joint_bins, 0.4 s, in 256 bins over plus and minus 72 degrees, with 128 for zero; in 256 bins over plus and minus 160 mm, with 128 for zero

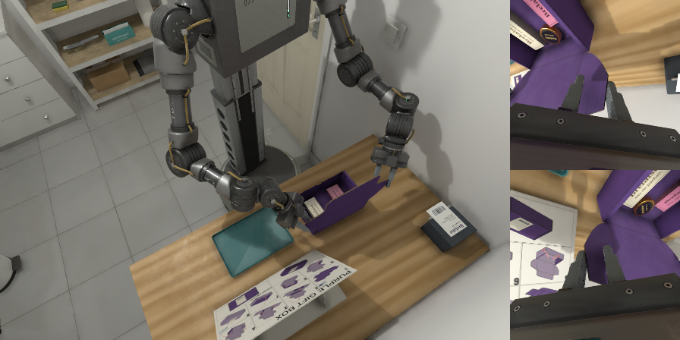R joints 17 24 -21 91 -49 -44 46, 568 -200 900, 52 34 -78, -52 85 3, 27. L joints 28 5 -5 67 -61 -48 14, 622 113 902, 37 -50 -78, 79 61 -2, 34. Torso joints 914. Base. Camera 778 -505 1851, -44 27 -86, 61 79 -6

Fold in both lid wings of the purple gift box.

123 127 126 136 131 124 129 1 122 127 128 139 125 124 134 1 128 128 128 128
